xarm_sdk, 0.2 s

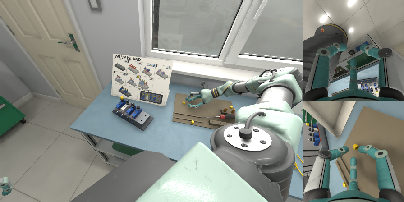R 372 -596 816, 62 50 -61, -48 -38 -79, 30, tips 0 -23 147, 20 12 146, -20 11 147. L 391 289 960, 0 1 -100, 86 51 0, 41, tips 0 28 146, 25 -14 147, -25 -15 147. Base. Head -38 46. Camera 88 -51 1394, 55 -43 -72, -61 -79 0
right.set_servo_cartesian([372.5, -596.1, 816.0, -127.7, 0.4, -51.3])
right.set_gripper_position(179)
right.move_thumb(0.0, -22.9, 146.8)
right.move_index(20.3, 11.6, 146.4)
right.move_middle(-19.6, 11.0, 146.9)
left.set_servo_cartesian([391.0, 289.5, 959.9, -180.0, -0.5, 120.7])
left.set_gripper_position(248)
left.move_thumb(0.0, 28.2, 146.3)
left.move_index(25.1, -14.0, 146.8)
left.move_middle(-25.2, -14.8, 147.0)
base.move(0.0, 0.0, 0.0)
head.move(-37.7, 45.7)

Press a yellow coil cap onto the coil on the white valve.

right.set_servo_cartesian([376.0, -594.7, 822.5, -138.3, 0.0, -51.3])
right.set_gripper_position(181)
right.move_thumb(0.0, -23.0, 146.8)
right.move_index(19.8, 11.1, 146.5)
right.move_middle(-19.8, 11.2, 147.0)
left.set_servo_cartesian([391.1, 289.1, 959.9, -179.9, -0.4, 120.7])
left.set_gripper_position(249)
left.move_thumb(0.0, 28.1, 146.3)
left.move_index(25.0, -13.9, 146.9)
left.move_middle(-25.7, -14.6, 146.8)
